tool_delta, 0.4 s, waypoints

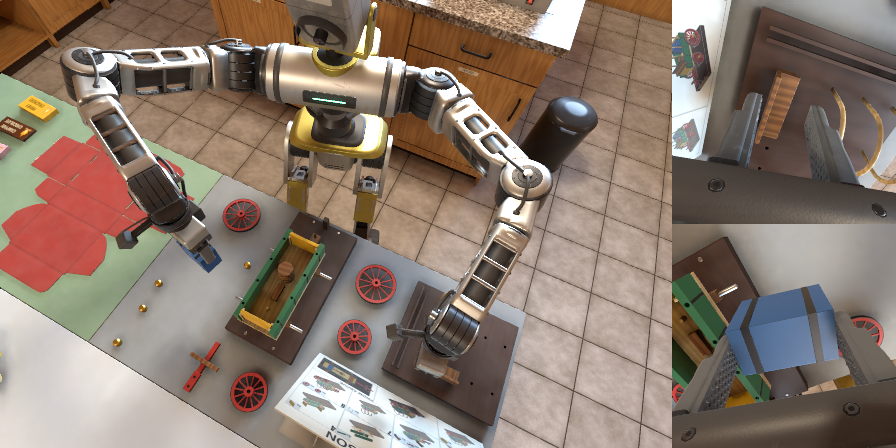R -274 701 325, 0 100 0, -78 0 63, 73. L 204 809 136, 0 100 1, 36 -1 93, 36. Base. Camera 953, 2 88 48, 100 -2 0

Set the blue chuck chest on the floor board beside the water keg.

R500500500500500500490 L500500500 B500500622
